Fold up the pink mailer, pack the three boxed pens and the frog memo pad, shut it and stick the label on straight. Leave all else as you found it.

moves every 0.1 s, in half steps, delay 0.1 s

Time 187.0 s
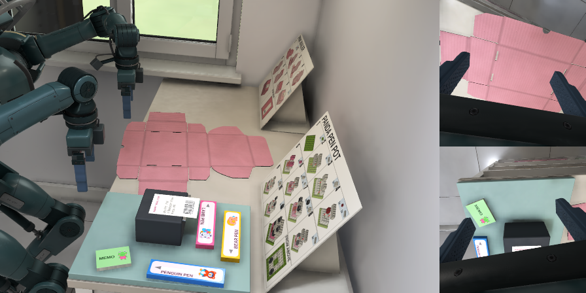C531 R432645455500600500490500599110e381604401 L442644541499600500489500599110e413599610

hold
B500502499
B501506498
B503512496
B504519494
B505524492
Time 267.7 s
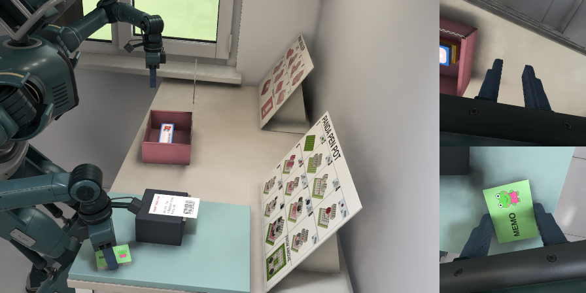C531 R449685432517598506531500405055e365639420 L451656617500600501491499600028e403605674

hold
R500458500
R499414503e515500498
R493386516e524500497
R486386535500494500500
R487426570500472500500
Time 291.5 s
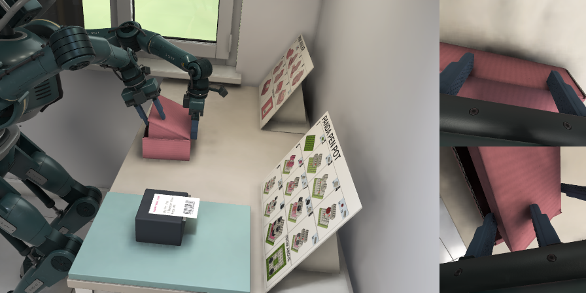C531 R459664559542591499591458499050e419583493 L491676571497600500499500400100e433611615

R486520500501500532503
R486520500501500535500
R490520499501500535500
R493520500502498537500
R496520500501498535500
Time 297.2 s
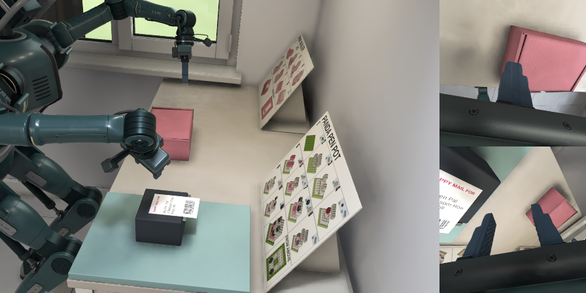C531 R465650471499582557422464551050e390608439 L480650613505595469500469405000e412599668

B497480515
B496477518
B496474520
B496471522
B495469524
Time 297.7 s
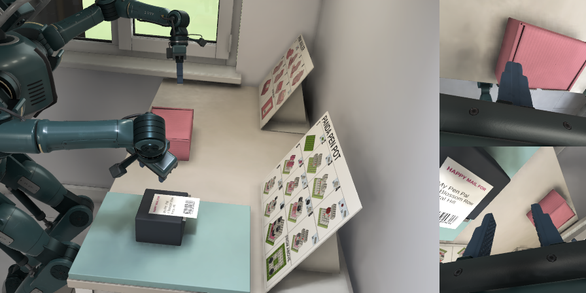C531 R468650467496582557419464547050e396608431 L475650610507595470506469405000e404599661

B495467526
B495465527
B494463528
B494461529
B494460530
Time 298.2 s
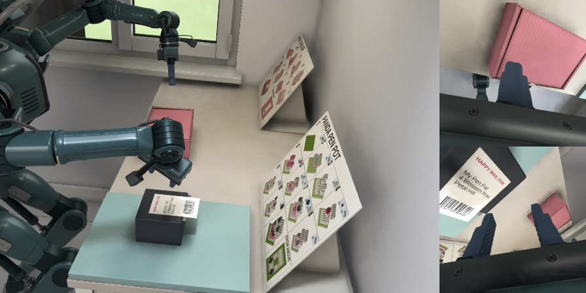C531 R475650462491582556415464539050e406608419 L468650605510595470515469406000e392599648

B494460531
B494460532
B494459531
B494459531
B494460531
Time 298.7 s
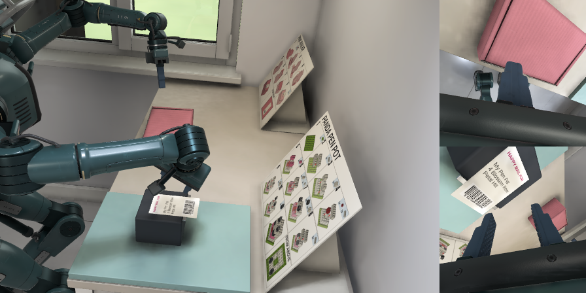C531 R483650456484582555411464529050e419608406 L460650598513595472525469408000e380599632

B495461530
B495462529
L500500500 B495464528
R500500500499500498500 B495466527
B495468525
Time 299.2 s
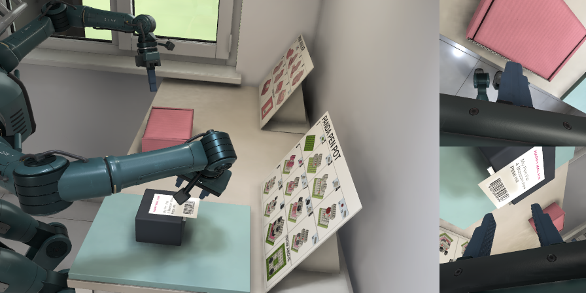C531 R492650451478582553409464519050e434608394 L454650589516595473535469411000e370599615

B495470523
B495472521
B496475519
B497479516
B497482514
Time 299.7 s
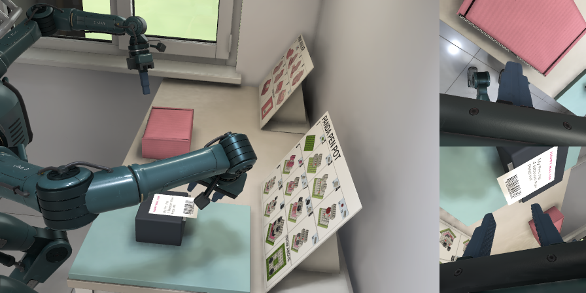C531 R498650448475582551407464512050e445608387 L449650583518595475542469415000e364599602

B497485511
B498488509
B499492506
R500500500
hold
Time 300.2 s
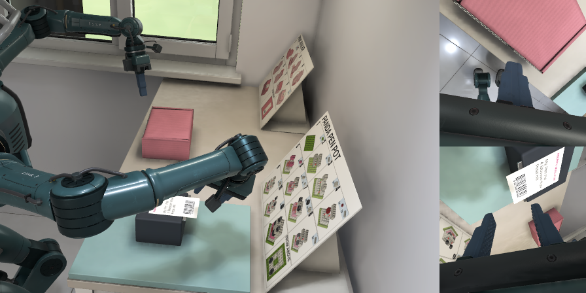C531 R502650447473582550407464508050e451608384 L447650580519595476545469416000e361599595

hold
hold
hold
R482538523502500529500
R466572547504500556500
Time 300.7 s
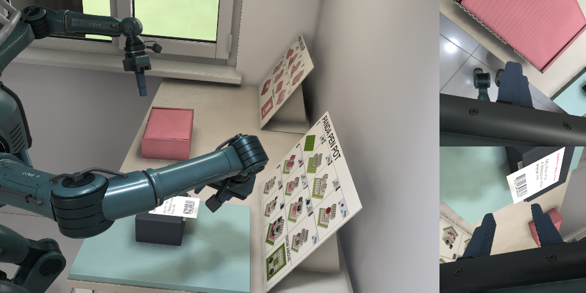C531 R501650447472582550407463508050e451608383 L447650580519595475545469416000e361599595

R463580549506500558500
R468556536505500542500
R473534521503500524500
R482520516501500513475
R491504508
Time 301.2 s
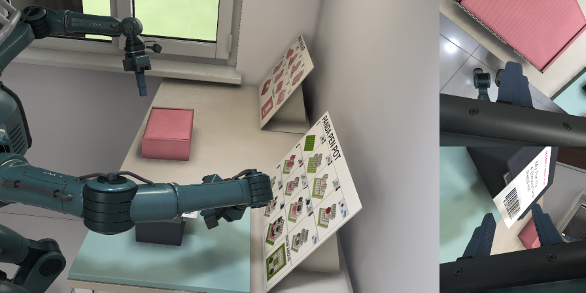C531 R493665457443563552428431506049e459615394 L447650580519595475545469416000e361599595

R499494503499500503460
R503492501500500500465
hold
R496500500
hold
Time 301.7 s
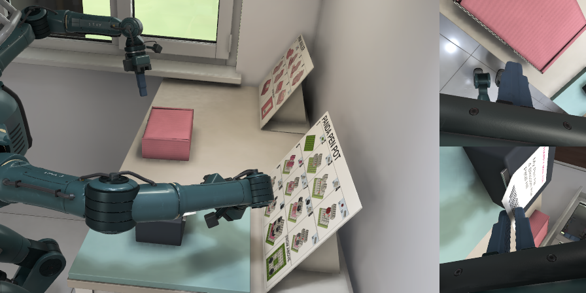C531 R493664457443562553429429507006e459615395 L447650580519595475545469416000e361599595

hold
R500518500
R496506500
R491492501
R484472501
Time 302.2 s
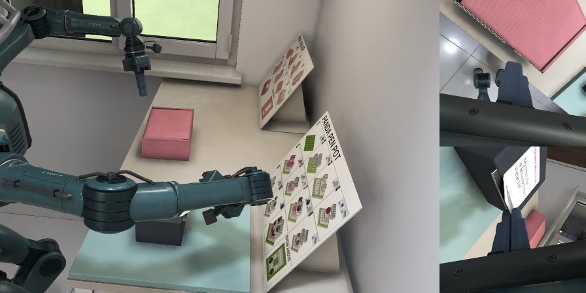C531 R492662458442562553431428507000e459615394 L447650580519595475545469416000e361599595

R477448500
R477434500
R481432500
R486440500500498500500
R491450501e496478500
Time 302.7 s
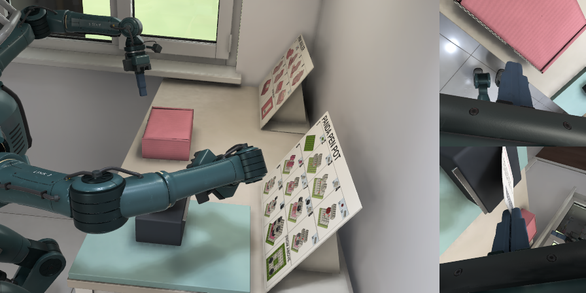C531 R487648458442562553430429507000e456611389 L447650580519595475545469416000e361599595

R496472500
hold
R500500500
hold
R499498503498494497500
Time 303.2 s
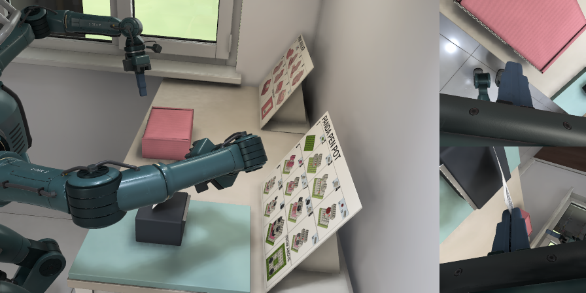C531 R486643458442562552430429506000e455608389 L447650580519595475545469416000e361599595

R496496519487462480500
R493492538476430461500
R490492549474416455500
R488492545481418458500
R489496542487422461500
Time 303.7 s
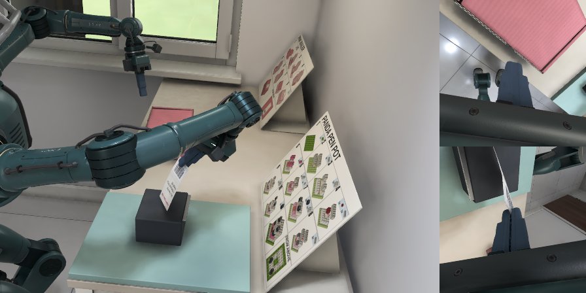C531 R485641465445582513418448478000e460600405 L447650580519595475546469416000e361599595

R487496543492426465500e495462564
R485496545497428469500
R483496544502430473500
R483496544505432478500
R483496544505434482500
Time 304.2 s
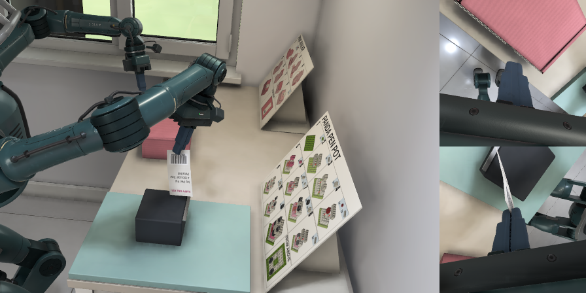C531 R482640476474595481437468429000e459592421 L447650580519595475545469416000e361599595

R480498543505434485500
R480498543505434490500
R479498542504436495500
R479498542503436498500
R477500543500436500500e494492532
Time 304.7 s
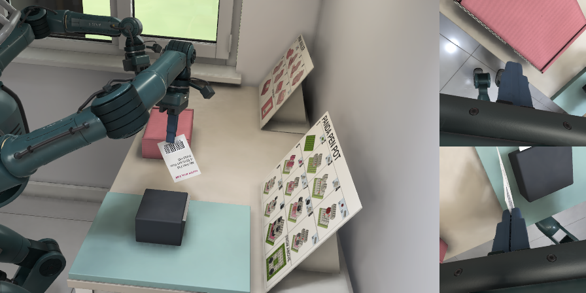C531 R477639488496597476486475404000e458589428 L447650580519595475545469416000e361599595

R476500541497436502500e491490539
R476500541495438503500e483480541
R478502540493440504500e483482544
R477502538488440503500e483486548
R477502538485438502500e476482553
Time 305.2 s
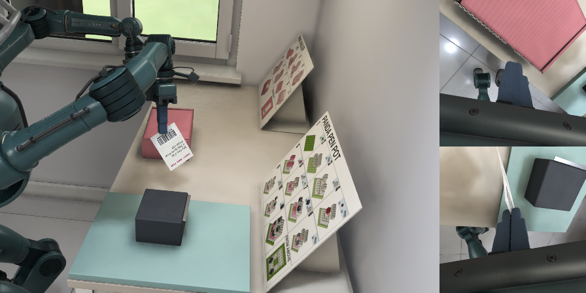C531 R471639498509596472541471413000e455586438 L447650580519595475545469416000e361599595

R477502538481440500500e473482555
R477502538480442498500
R478504537478442495500e471486551
R479506534478442490500e463478549
R479504534477444486500e462482545
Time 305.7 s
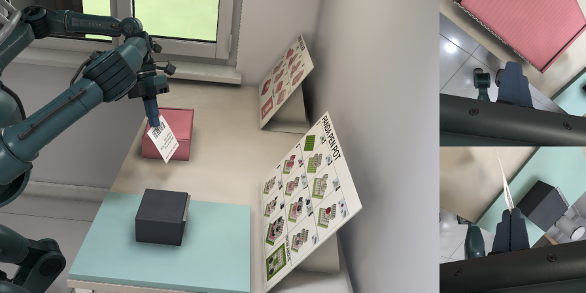C531 R465640508528589464577457453000e449582453 L447650580519595475545469416000e361599595

R481506533478446483500e468490539
R483506534481446481500e469490534
R482506532483446477500e470488528
R484506531486448474500
R484508531489450471500 L505500492
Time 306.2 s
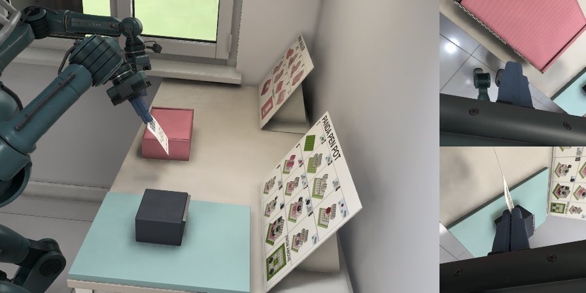C531 R460641517559575470579439503000e440578462 L447650580519595475545469416000e361599595

R486510530493452469500 L525502454495500496500
R486510527495454470500 L549502408490500495500
R493508516498472482500 L561502386487500494500
R499502506500490493500 L563502383487500494500
R501500502 L563504385487500491500e559498463
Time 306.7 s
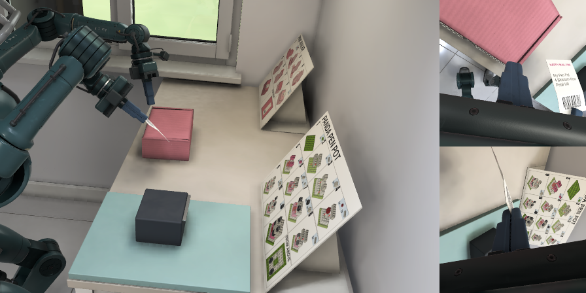C531 R457643523581558491558425532000e434575466 L457650561522592469544462419000e369599592

L563504385487500491500
L563502385486498492500
L557502391487500494500
L537500432492500495500
L515500474
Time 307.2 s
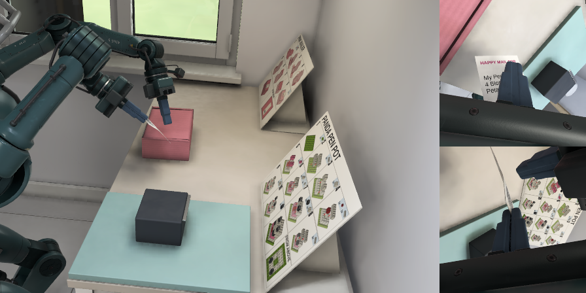C531 R457643523581558491557424532000e434575466 L473651532528587459542451424000e385600580

hold
hold
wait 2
L498500501
L497500502
hold
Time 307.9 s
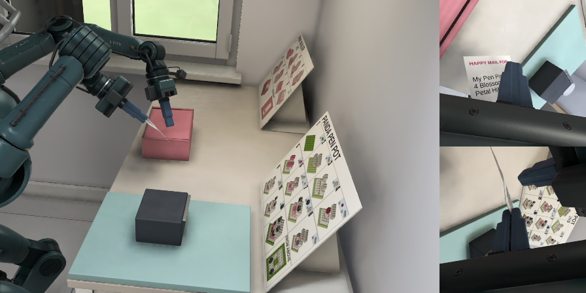C531 R457643523581558491557424531000e434575466 L473651531528586459542450424000e387601579

hold
hold
B500501499
B501503498
B502506496
B502510493
